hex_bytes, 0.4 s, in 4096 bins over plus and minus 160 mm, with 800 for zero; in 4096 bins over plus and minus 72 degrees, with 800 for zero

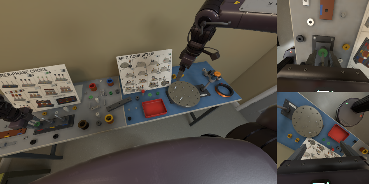R 244 397 409, 0 100 0, -61 0 -79, 110. L -643 645 204, 0 100 0, -23 0 97, 41. Base. Camera 711, 0 82 57, 100 0 0

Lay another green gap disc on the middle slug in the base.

8008008008008008000008018086E38037FE800A10800800800
